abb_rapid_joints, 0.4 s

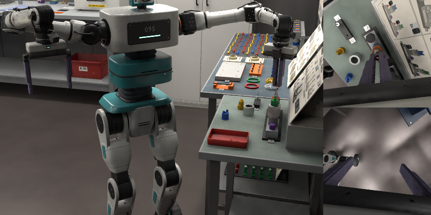R joints 12 104 4 104 108 -102 14, 342 -487 246, 0 0 -100, 0 -100 0, 128. L joints 111 65 -109 85 99 -92 135, 481 437 157, 0 0 -100, 90 45 0, 10. Torso joints 392. Base. Camera 1883 -815 771, -83 42 -37, 45 89 -1
T_ROB_R: MoveAbsJ [11.7,104.3,4.0,103.5,107.8,-101.8,14.4], vmax, fine, tool0;
T_ROB_R: g_MoveTo 128.0;
T_ROB_L: MoveAbsJ [111.2,64.8,-108.6,84.8,98.6,-91.7,135.2], vmax, fine, tool0;
T_ROB_L: g_MoveTo 10.1;
Set_torso [392.0];
Set_base [0.0,0.0,0.0];

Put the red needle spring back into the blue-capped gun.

T_ROB_R: MoveAbsJ [11.8,104.3,4.0,103.5,107.7,-101.9,14.4], vmax, fine, tool0;
T_ROB_L: MoveAbsJ [108.3,65.3,-108.9,85.7,97.5,-88.4,135.5], vmax, fine, tool0;
T_ROB_L: g_MoveTo 0.0;
Set_base [0.2,0.0,0.0];
